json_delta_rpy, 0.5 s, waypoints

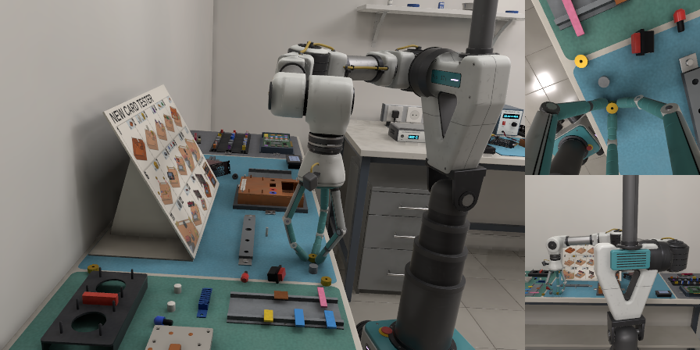R 479 273 12, 0 0 -100, 45 -89 0, 15, tips 0 -14 199, 12 7 200, -12 7 200. Base. Camera 739 961 398, -21 -93 -31, -98 20 6

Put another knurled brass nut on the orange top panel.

{"arm": {"position": {"x": 0.1, "y": -0.7, "z": 6.0}, "rotation": {"roll": 0.4, "pitch": 0.1, "yaw": 0.0}, "grip": 0.00, "thumb": {"thumb_x": 0.0, "thumb_y": 7.0, "thumb_z": -2.3}, "index": {"index_x": -8.1, "index_y": -4.6, "index_z": -3.2}, "middle": {"middle_x": 8.0, "middle_y": -4.3, "middle_z": -3.3}}, "base": {"forward": -0.1, "left": -0.6, "turn_left": 0.0}}
